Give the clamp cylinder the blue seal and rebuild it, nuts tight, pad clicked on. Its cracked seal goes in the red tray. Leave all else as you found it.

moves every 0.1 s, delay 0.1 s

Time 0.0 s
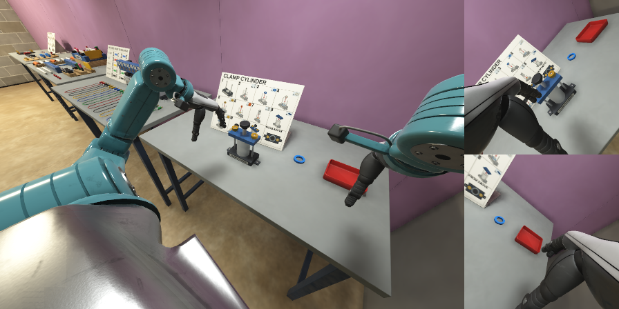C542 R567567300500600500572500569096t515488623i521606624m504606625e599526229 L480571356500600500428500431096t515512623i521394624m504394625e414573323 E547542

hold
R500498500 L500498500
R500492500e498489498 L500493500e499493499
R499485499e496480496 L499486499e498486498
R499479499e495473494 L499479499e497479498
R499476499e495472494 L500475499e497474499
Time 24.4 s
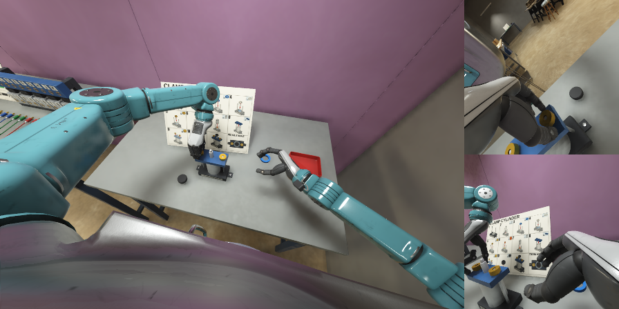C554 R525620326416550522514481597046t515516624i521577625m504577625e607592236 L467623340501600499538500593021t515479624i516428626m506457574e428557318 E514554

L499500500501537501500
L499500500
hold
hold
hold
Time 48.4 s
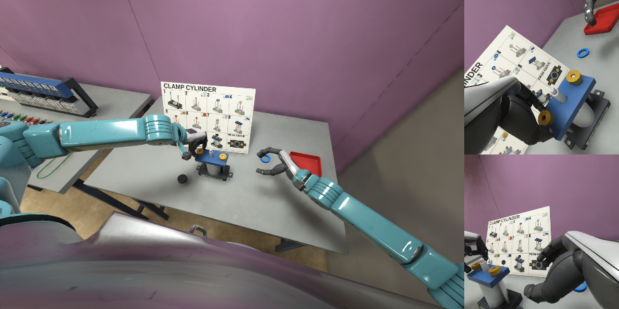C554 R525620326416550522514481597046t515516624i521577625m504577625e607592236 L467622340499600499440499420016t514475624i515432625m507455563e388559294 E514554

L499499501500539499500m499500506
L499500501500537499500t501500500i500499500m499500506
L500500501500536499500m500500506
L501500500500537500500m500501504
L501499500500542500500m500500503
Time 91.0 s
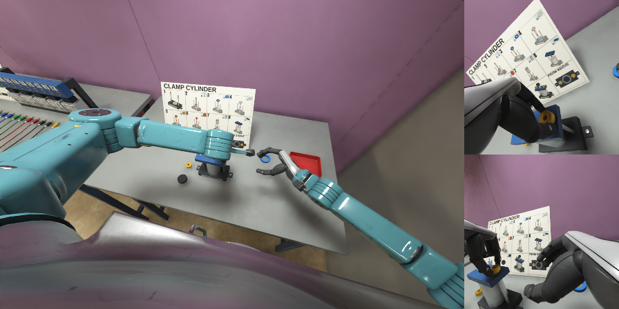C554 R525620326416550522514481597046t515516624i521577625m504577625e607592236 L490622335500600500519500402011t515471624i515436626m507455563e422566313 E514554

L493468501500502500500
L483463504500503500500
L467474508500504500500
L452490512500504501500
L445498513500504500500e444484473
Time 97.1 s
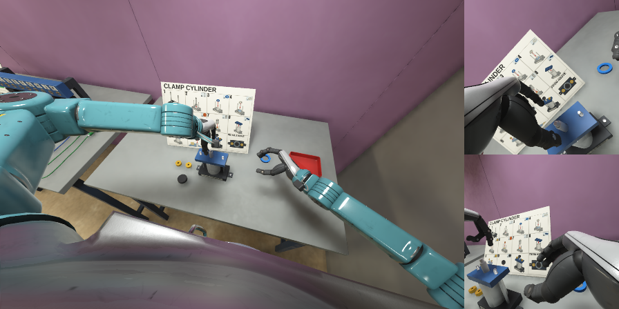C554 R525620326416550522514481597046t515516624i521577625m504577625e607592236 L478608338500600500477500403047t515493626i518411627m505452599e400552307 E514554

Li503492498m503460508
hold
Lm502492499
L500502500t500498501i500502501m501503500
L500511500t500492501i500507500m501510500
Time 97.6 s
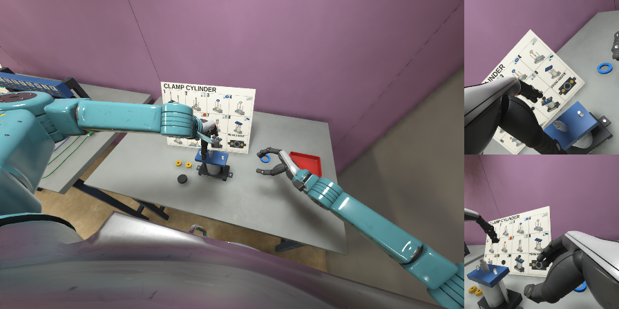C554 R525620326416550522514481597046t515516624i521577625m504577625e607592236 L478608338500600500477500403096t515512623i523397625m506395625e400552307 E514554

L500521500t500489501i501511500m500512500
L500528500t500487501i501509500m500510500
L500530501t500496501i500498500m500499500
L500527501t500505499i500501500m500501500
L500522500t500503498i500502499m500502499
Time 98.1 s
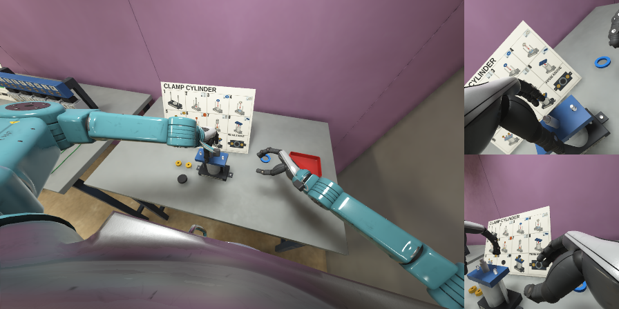C554 R525620326416550522514481597046t515516624i521577625m504577625e607592236 L478619338500600500477500403076t515498626i524407626m506407626e401558306 E514554

L500518500m500504500
L500515500i500501500
L500509500t500496500
Lt500495501i500503501m500503500
Lt500490501i500506500m500505499
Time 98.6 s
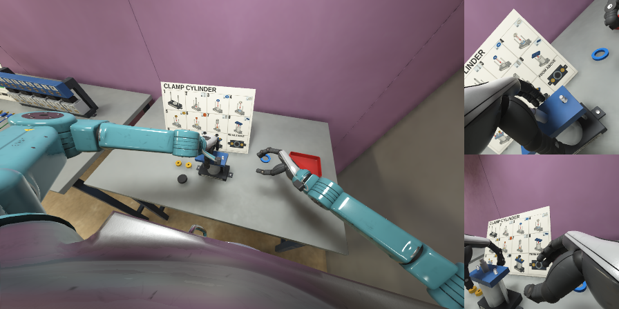C554 R525620326416550522514481597046t515516624i521577625m504577625e607592236 L478628338500600500477500403076t515500624i524409625m506409625e402562305 E514554

Lt500499500i500500499m500501500
Lt500495500i500501500m500501500
Lt500503499i500496500m500497500
Lm500497500
Li500498500
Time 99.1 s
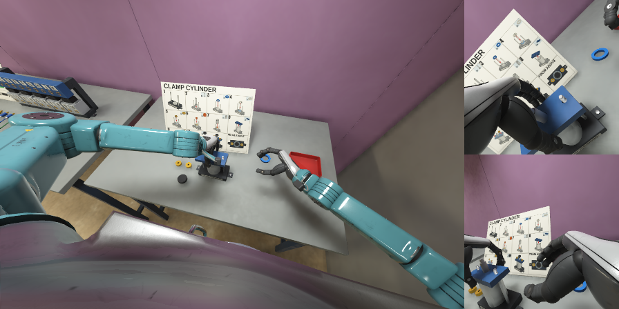C554 R525620326416550522514481597046t515516624i521577625m504577625e607592236 L478628338500600500477500403069t515495625i524410625m506411625e402562305 E514554

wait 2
Lt500493500i500505500m500506500
Lt500488500i500511500m500511500
Lt500488500i500512500m500512500
Lt500497500i500501500m500501500
L500499501t501490499i499501500m500502499
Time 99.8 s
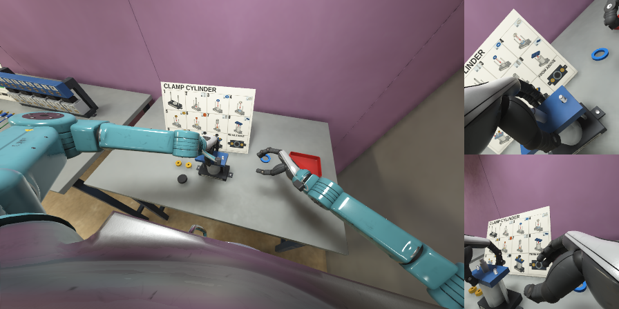C554 R525620326416550522514481597046t515516624i521577625m504577625e607592236 L478628338500600500477500403055t515489624i524419626m506419625e402562305 E514554

Lt501480497i499506499m500507498
Lt502474496i499511499m500511498
hold
L500496501t502472494i499513498m499514497
L500489501
L500477502e497487503
L500466501e495482504
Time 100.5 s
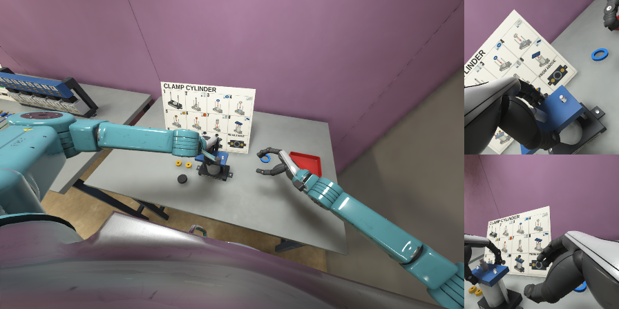C554 R525620326416550522514481597046t515516624i521577625m504577625e607592236 L478626338500600500477500403052t515486624i523419625m506419625e401562305 E514554

L496459501e492479502
L490456501e487477498
L477463499
L460480497
L448494495
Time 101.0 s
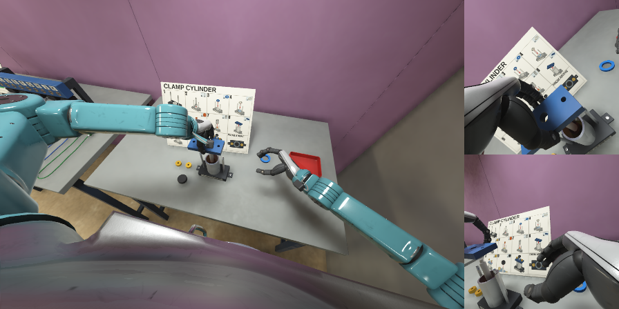C555 R525620326416550522514481597046t515516624i521577625m504577625e607592236 L473607338500600500477500403052t516486624i523419625m506419625e395551304 E514554

L445499495
L446500496
L446499496t500473494m500513497
L446499496
L446500496
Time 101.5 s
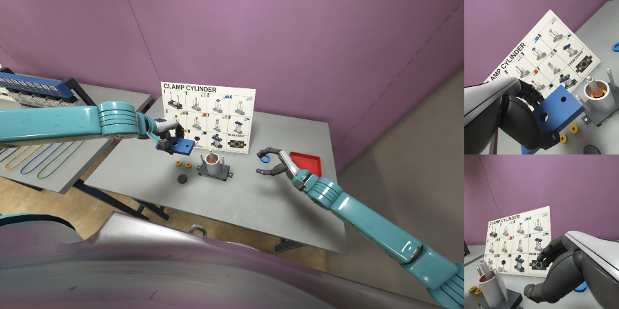C554 R525620326416550522514481597046t515516624i521577625m504577625e607592236 L446606336500600500477500403052t516486624i523419625m506419625e375543280 E514554

L448507496
L453519496
L465533497
L481544499
L493551500
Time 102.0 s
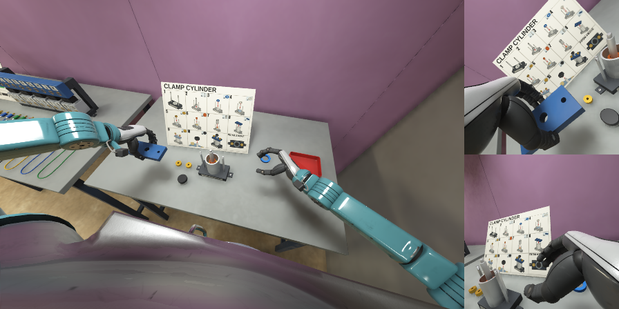C554 R525620326416550522514481597046t515516624i521577625m504577625e607592236 L421614334500600500477500403052t514486624i523419625m506419625e368536262 E514554

L499553500
L500553499
L501551499
L501544500
L501535500e510517517
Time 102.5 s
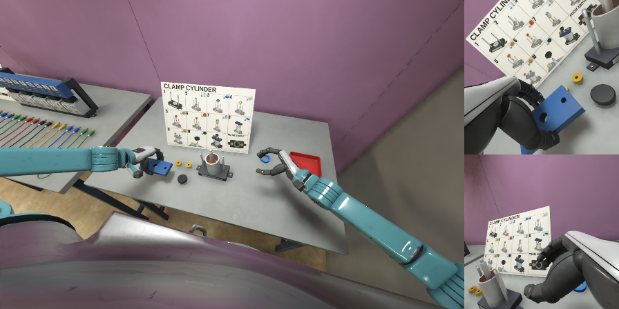C554 R525620326416550522514481597046t515516624i521577625m504577625e607592236 L419642333500600500477500403052t514486624i523419625m506419625e372546273 E514554

L500525500e508512513
L500517500
L500510499
hold
L500500500t503473495
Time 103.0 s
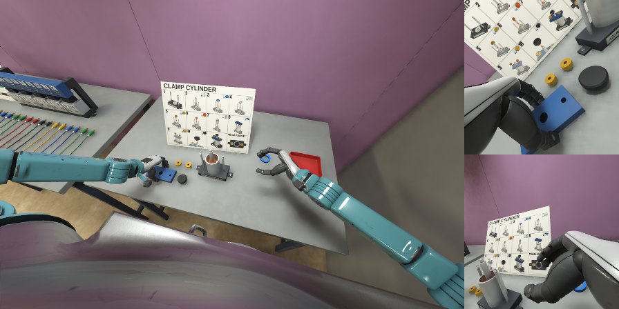C554 R525620326416550522514481597046t515516624i521577625m504577625e607592236 L419655333500600500477500403052t514486624i523419625m506419625e375552279 E514554

hold
L500499500
L500500500t502479497i500509499m500510498
Lt500493500i500503500m500503500
Lt499500500i500499500m500499500
Lt500501500i500499500m500499500
Lt500501500i500498500m500498500
Lt500502500i500498500m500498500
Lt500506500i500494500m500494500
Lt500511500i500490500m500488500
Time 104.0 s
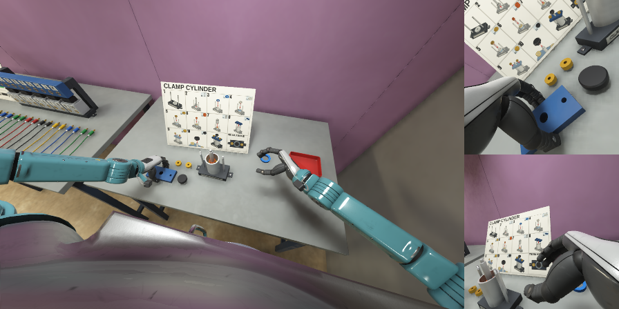C554 R525620326416550522514481597046t515516624i521577625m504577625e607592236 L419655333500600500477500403058t515490625i524416625m506416625e375552279 E514554

Lt500508500i500493500m500489500
Li500497500m500492500
L500498500t501500500m500496500
L500486500m500499500
L500471501m500503500
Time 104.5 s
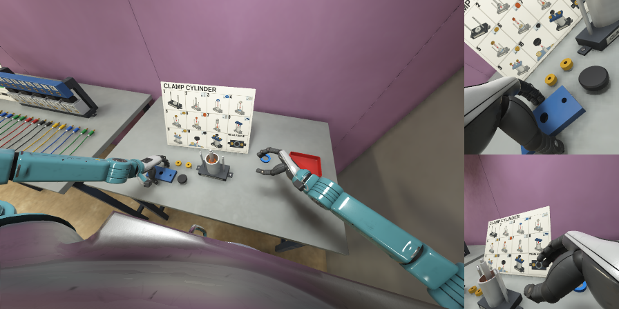C554 R525620326416550522514481597046t515516624i521577625m504577625e607592236 L419654333500600500477500403077t515498625i524408625m506403625e375552279 E514554

L499457501m500505500
L500448500
L500444500
L501444500
L506445500
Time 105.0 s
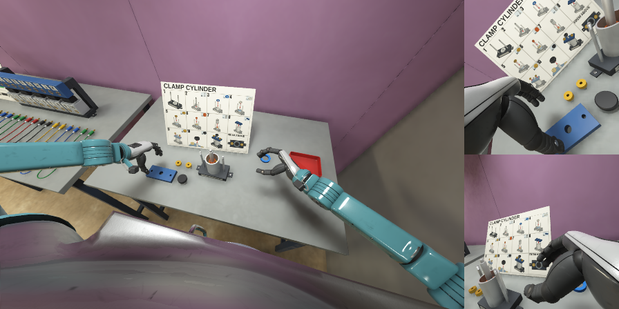C554 R525620326416550522514481597046t515516624i521577625m504577625e607592236 L419629333500600500477500403074t515498625i524408625m506408625e370541269 E514554

L514447501
L528457502
L542470503
L551484505
L555495505
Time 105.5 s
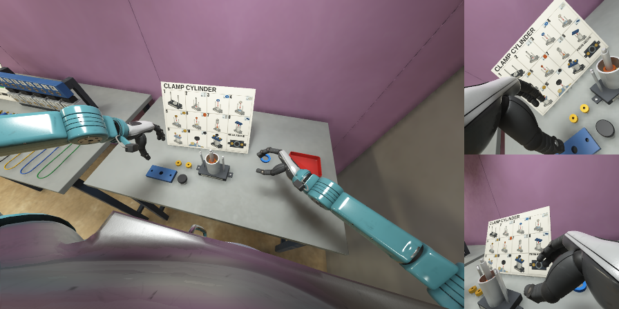C554 R525620326416550522514481597046t515516624i521577625m504577625e607592236 L432607334500600500477500403074t515498625i524408625m506408625e369538267 E514554

L556500505e526516552
L557502504e531515552
L557502504e538514551
L556504504
L553509504
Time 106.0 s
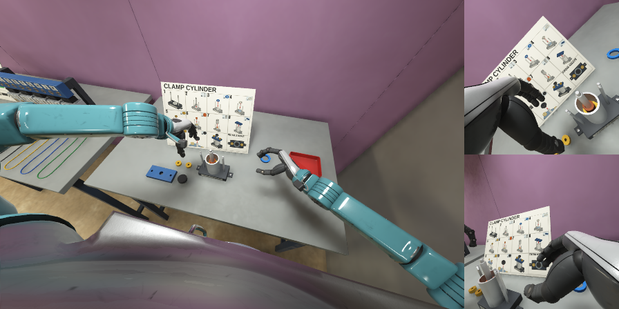C554 R525620326416550522514481597046t515516624i521577625m504577625e607592236 L462607337500600500477500403074t515498625i524408625m506408625e383546293 E514554

L547517503
L529532502
L511545501
L501543500e506518498
L499533499e503512498
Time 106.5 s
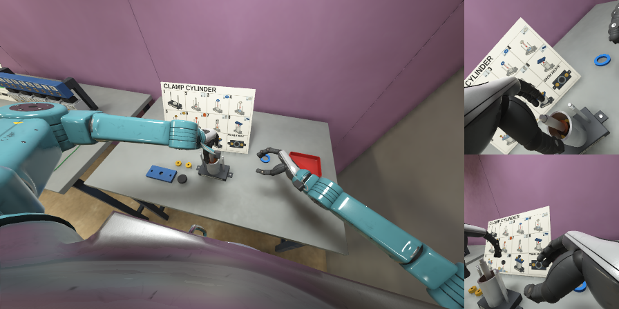C554 R525620326416550522514481597046t515516624i521577625m504577625e607592236 L478622338499600499477499403074t515498625i524408625m506408625e401558306 E514554

L499524500
L499519500
L499510500
L500503500
hold
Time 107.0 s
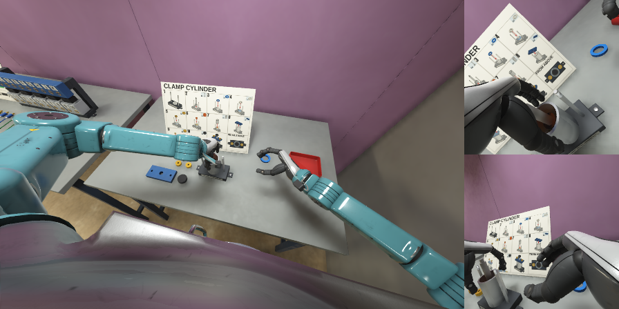C554 R525620326416550522514481597046t515516624i521577625m504577625e607592236 L478632338500600500477500403074t515498625i524408625m506408625e402563306 E514554

hold
Lt500496500i500506500m500506500
Lt500490500i500512500m500511500
Lt500489500i500512500m500512500
Lt500490500i500505500m500505500
Lt500503500i500504500m500505500
L500500500t500496500m500502500
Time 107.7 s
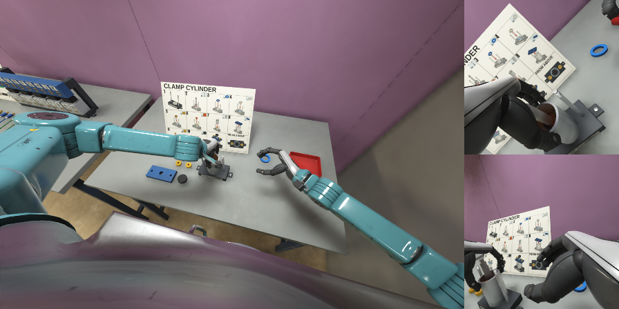C554 R525620326416550522514481597046t515516624i521577625m504577625e607592236 L478632338500600500477500403054t515489625i524420625m506420625e402563306 E514554

Lt500488499i500507500m500506499
Lt501479497i499508499m500507498
L500496500
L500489500t501479497i499512499m500511498
L500477500i499513498
L500466500
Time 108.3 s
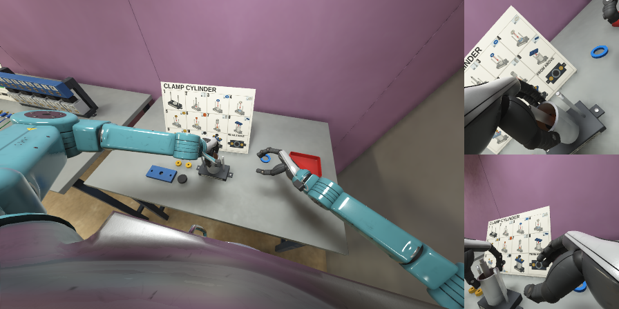C554 R525620326416550522514481597046t515516624i521577625m504577625e607592236 L478629338500600500477500403051t515487624i524421626m507421625e402562306 E514554

L500458500i499512498e495479504
L501454501e496476505
L500453500
L500453500
L497454501
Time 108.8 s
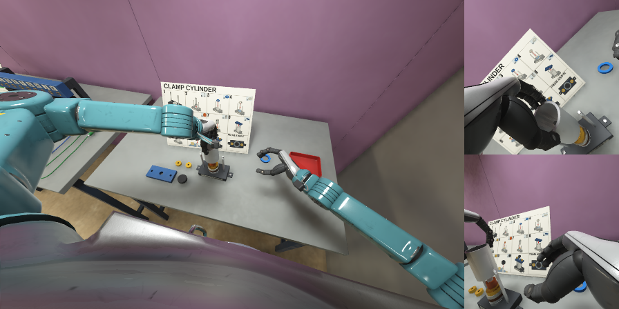C554 R525620326416550522514481597046t515516624i521577625m504577625e607592236 L478606338500600500477500403050t515488625i524422626m507423625e399552307 E514554

L492454502t502481497i499511498m499508498
L480463505
L462480510i498510499
L450493513m500508498e460488465
L445499513
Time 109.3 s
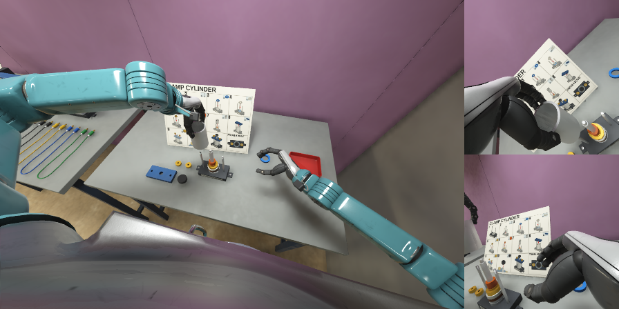C554 R525620326416550522514481597046t515516624i521577625m504577625e607592236 L467589341500600500477500403050t515487624i524422626m506423625e391543302 E514554

L445499514i499511498
L446500514
L446500514
L445500513
L447505513
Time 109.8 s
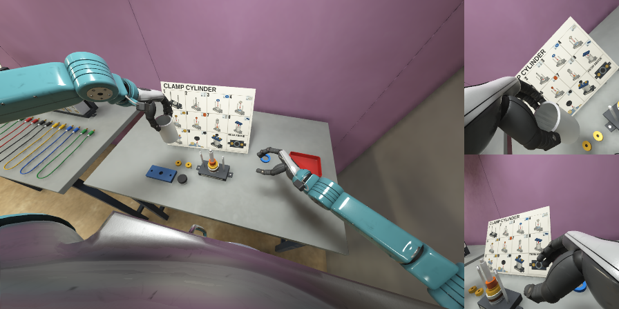C554 R525620326416550522514481597046t515516624i521577625m504577625e607592236 L438589348500600500477500403050t515488624i524422625m506423625e375539281 E514554

L451515512
L462529510t502480497
L476543506
L489552503
L498555501
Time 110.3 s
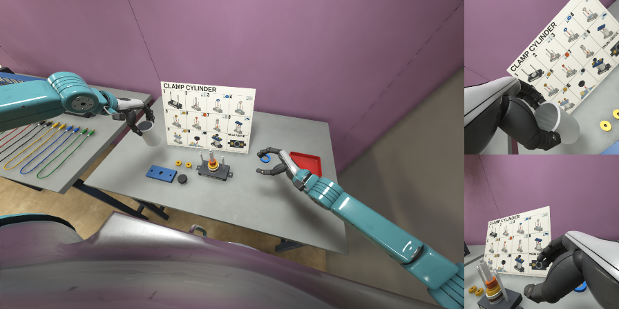C554 R525620326416550522514481597046t515516624i521577625m504577625e607592236 L418603353500600500477500403050t516488624i524422625m506423625e370538271 E514554

L501554500
L501553499
L501547499
L501538499e508510514
L501528500
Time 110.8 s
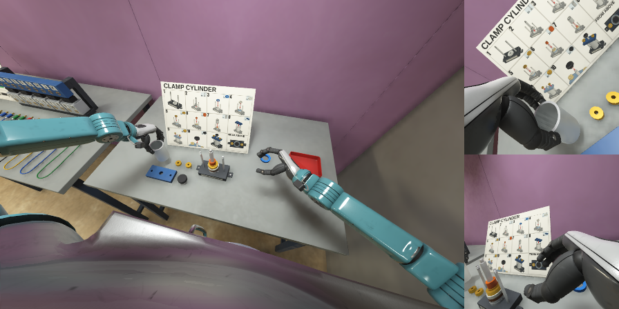C554 R525620326416550522514481597046t515516624i521577625m504577625e607592236 L418630353500600500477500403050t516488624i524422625m506423625e374545278 E514554

L500519500
L500512499
hold
Lt500479497i499511499
Lm500509498
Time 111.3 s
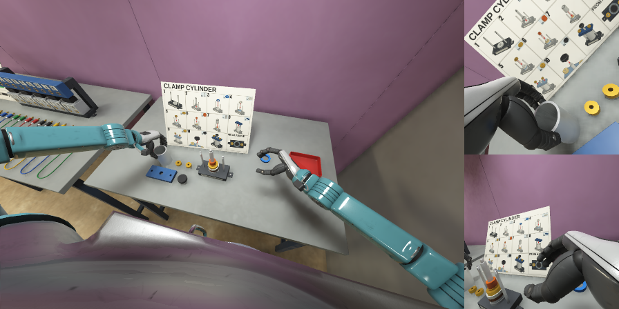C554 R525620326416550522514481597046t515516624i521577625m504577625e607592236 L418638353500600500477500403050t516488624i524422625m506423625e376548282 E514554

hold
L500501499t501484498i499509499m500507498
Lt500495500i500503500m500502500
L500501500t500501500i500499500m500499500
Lt500501500i500499500m500499500
Lt500502500i500498500m500498500
L500501500t500502500i500498500m500498500
Lt500505500i500494500m500493500
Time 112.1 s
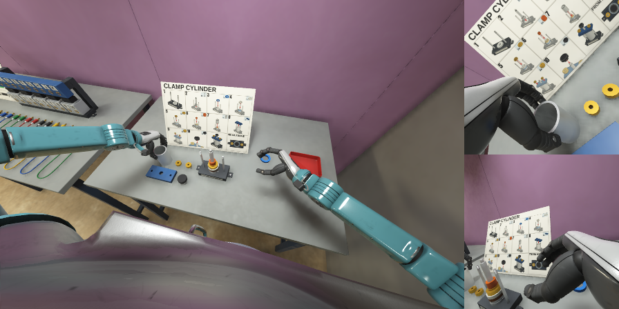C554 R525620326416550522514481597046t515516624i521577625m504577625e607592236 L418638353500600500477500403055t515490625i524419626m506421625e376548282 E514554

Lt500509500i500490500m500488500
Lt500507500
Lt500503500
R498501501 L500497500
R488504503 L500486500
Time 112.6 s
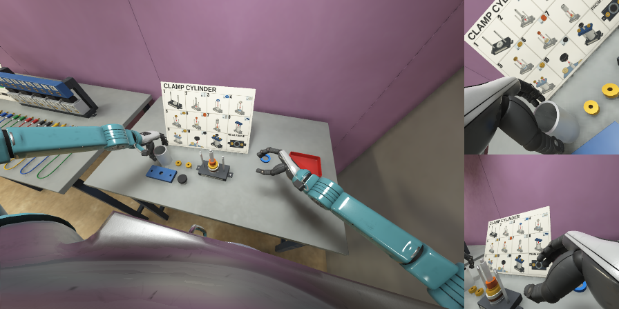C554 R525620326416550522514481597046t515516624i521577625m504577625e607592236 L418638353500600500477500403074t515498625i524409626m506409625e376548282 E514554

R475507506501499500500 L501473500
R462511509502499499500 L507462499
R454514511503499499500 L516455497
R450515512503499499500 L525454495
R450515512503499499500 L532457493
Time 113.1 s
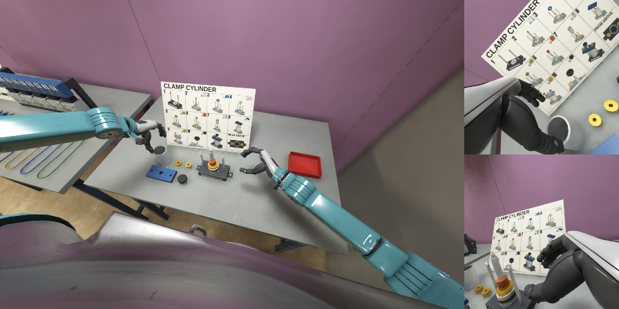C554 R508625330416550522512478597046t515516624i521577625m504577625e594600241 L422620352500600500477500403074t515498625i524409626m506408625e373543278 E514554

R452515512 L534459493
R455514511501500499500 L533461493
R461512510 L527468494
R468511508 L519478496
R477507506500500500500 L510489498
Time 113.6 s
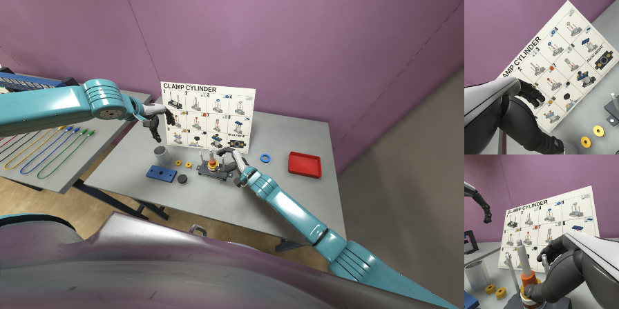C554 R484632336416550522511475596046t515516624i521577625m504577625e570606247 L438601349500600500477500403074t515498625i524409626m506408625e374541281 E514554

R485504504 L504496499
R493501502
R498500501 L500500500
hold
hold
Rt500506500i500495500m500495500
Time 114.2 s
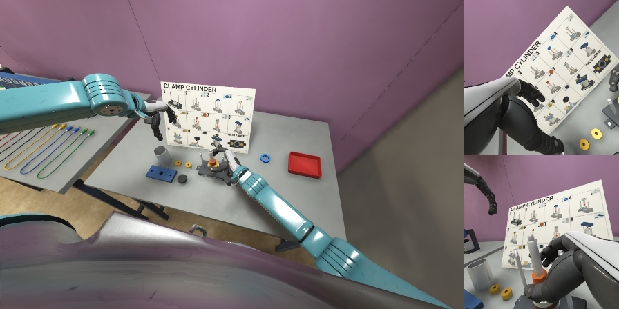C554 R479634337416550522511475596046t515516624i521577625m504577625e562606248 L440599348500600500477500403074t515498625i524409626m506408625e375541282 E514554

Rt500511500i500489500m500490500
Rt500512500i500488500m500489500
Rt500503500i500498500m500499500
Rt500499500i500499500m500499500
Rt499500500
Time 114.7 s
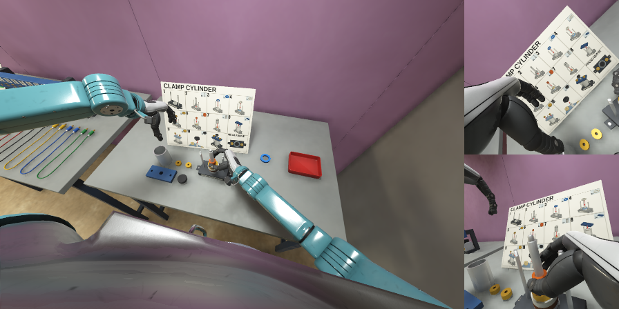C554 R479634337416550523511475596027t515526624i521568625m504569625e562606248 L440599348500600500477500403074t515498625i524409626m506408625e375541282 E514554

Rt500504499i500496499m500498500
Rt500502500i500498500
Rt500501500
Rt500504499i500498499
Rt501509498i500494498m500497499
Rt501510498m500496499
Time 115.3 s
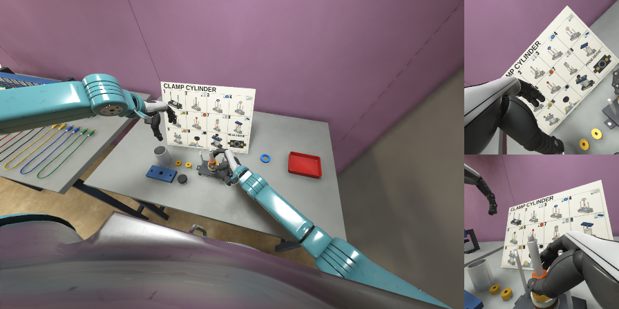C554 R479634337416550523511475596023t515527624i521565625m504568625e562606248 L440599348500600500477500403074t515498625i524409626m506408625e375541282 E514554

R500494500t500507499i500497500m500497499
R500484500m500496499
R500473501i500497500e510497504
R500464501t500507498m500495499e511495507
R501461500t500508498i500497499e511495507
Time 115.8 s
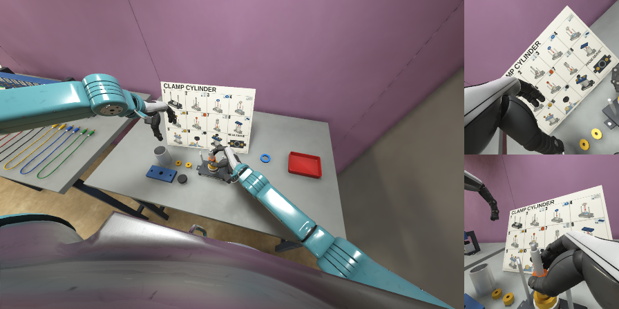C554 R478628337416550522511475596018t516530624i521561625m504567625e564606249 L440599348500600500477500403074t515498625i524409626m506408625e375541282 E514554

R500461500e509495508
R503462500t499505499i500499500e510494509
R509463500t498502499i500501500m500496499e515493509
R515472499t498501500i500502501e518493506
R518486499t498500500i500502501m501497499e519495502
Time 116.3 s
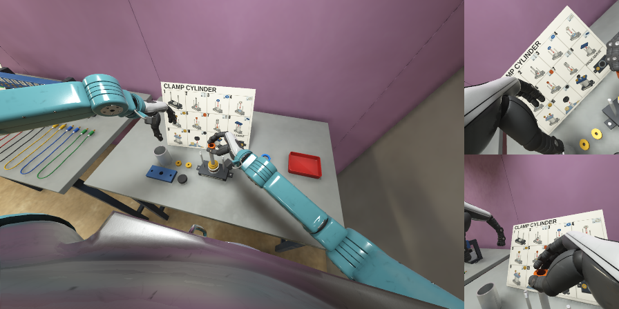C554 R480608337417550523511475596016t516531624i521559624m504567625e570603253 L440599348500600500477500403074t515498625i524409626m506408625e375541282 E514554

R515496499t499501500i500502501e515497499
R508500500
Rt500501500i500501500
Ri500501500m500498500
Ri500501500
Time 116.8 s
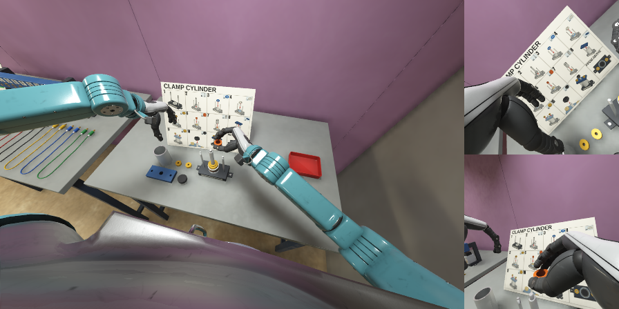C554 R486604337416550523511475596019t515529624i521562625m505566625e576601254 L440599348500600500477500403074t515498625i524409626m506408625e375541282 E514554

R502500499i500501500
R512500499
R525501498
R538502497t500501499m500499499
R546505497
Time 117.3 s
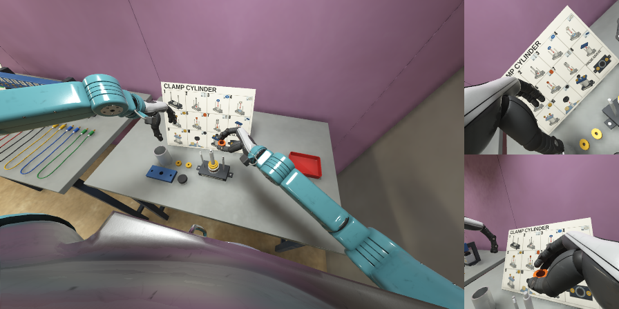C554 R491604337417550523511475596020t515529625i521563625m504566626e580600252 L440599348500600500477500403074t515498625i524409626m506408625e375541282 E514554

R542518497t500501500
R533532498t501504500i500499500m500498500
R520544499
R510549500t501505499i500498500m500497499
R503552499t500504499
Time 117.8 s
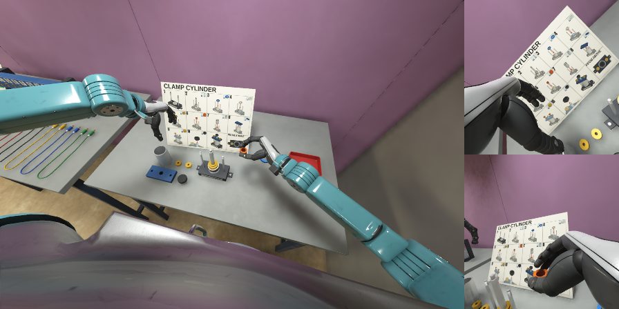C554 R510616336416550523511475596019t515530624i521562625m504567626e594597246 L440599348500600500477500403074t515498625i524409626m506408625e375541282 E514554

R501551500m500496499
R500549500t499503499
R500546500t499502499m500497499
R500537499t499501500i500501500
R500528499
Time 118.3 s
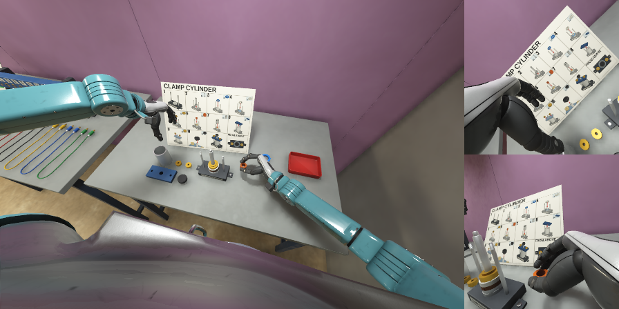C554 R511642336416550522511475596018t516530624i521561625m504566626e587601247 L440599348500600500477500403074t515498625i524409626m506408625e375541282 E514554

R500520500
R500514501
R499507500
hold
Rt499502499
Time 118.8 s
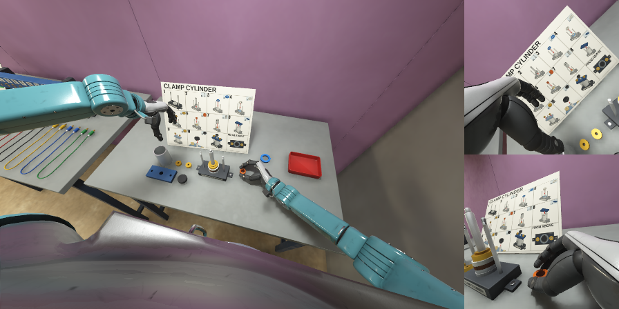C554 R511652335416550522511475596019t515529625i521562625m504566625e582602249 L440599348500600500477500403074t515498625i524409626m506408625e375541282 E514554

Ri500501500
Rm500498500
Rt500501500m500499500 Lt500495500i500504500m500505500
Rt500500501i500499500m500500499 Lt500490500i500510500m500511500
Rt500499500i500501500m500501500 Lt500489500i500511500m500512500
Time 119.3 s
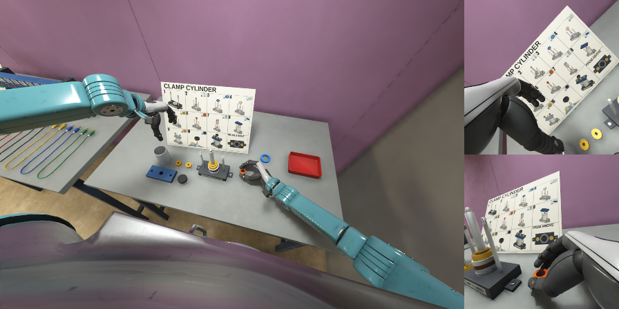C554 R511652335416550523511475596020t515529624i521563625m504566626e582602249 L440599348500600500477500403072t515497625i524410626m506409625e375541282 E514554

Rt500498500m500502500 Lt500490500i500511500m500512500
Rt500497500i500503500m500503500 Lt500490500i500512500m500512500
Rt500497500i500503500m500503500 Lt500491500i500511500m500511500
Rt500492500i500510500m500508500 Lt500490500i500506500m500505500
Rt500488500i500514501m500512500 Lt500499499
